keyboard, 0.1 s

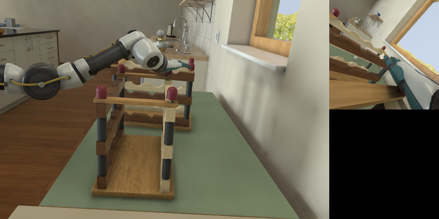R 34 227 980, 24 89 39, 44 -46 77, 30, tips 56 103 75, 27 144 97, 4 153 102, -18 145 98, -40 122 85. Base. Camera 455, 2 32 95, 100 -7 0

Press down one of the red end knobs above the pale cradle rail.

> r7 x1
